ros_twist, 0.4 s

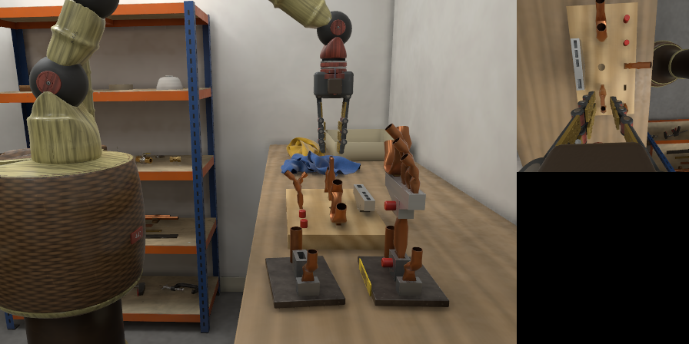R 675 149 176, 0 -1 -100, -99 -13 0, 30. Camera 691 -920 345, -18 96 -22, 98 18 -2

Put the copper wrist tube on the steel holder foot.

twist: {linear: {x: -0.001, y: 0.012, z: -0.005}, angular: {x: 0.00, y: 0.00, z: 0.00}}
gripper: {position: 0.030}
